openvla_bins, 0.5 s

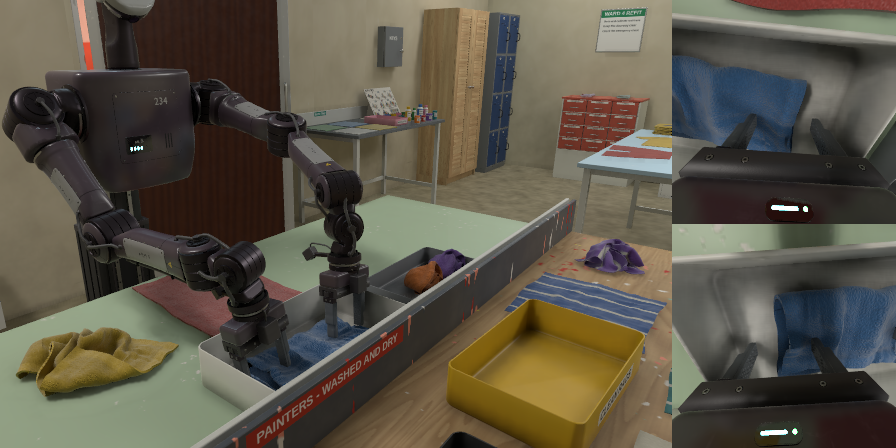R -121 262 902, 17 93 33, 62 -36 69, 78. L 21 210 1065, 3 99 15, 63 -13 77, 78. Base. Camera 562, 0 -95 -31

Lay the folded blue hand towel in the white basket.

128 128 128 128 128 128 180 128 126 130 128 128 128 180 128 128 128
